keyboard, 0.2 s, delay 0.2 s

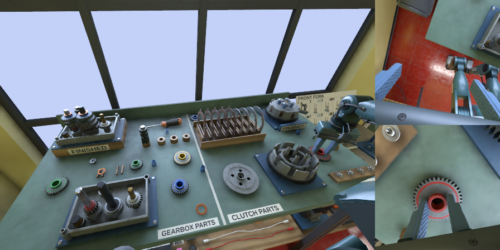R 531 466 438, -1 100 1, -95 -1 32, 29. L -445 221 60, 0 100 -1, 94 0 34, 110. Base. Head -20 38. Camera 491, 0 61 79, 100 0 0

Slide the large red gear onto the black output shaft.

R> a2 r26 s1 x29
